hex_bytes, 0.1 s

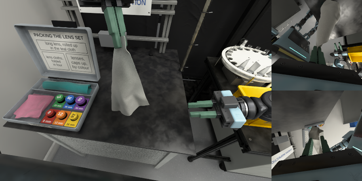R 196 339 198, -94 30 13, -13 0 -99, 26. L -35 120 239, 19 85 -50, 81 15 56, 2. Base. Head 8 50. Camera 467, 0 77 64, 100 0 0

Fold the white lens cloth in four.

7CA7FC8417EA7F27FBC3D800800800800800800FFF800800800800800
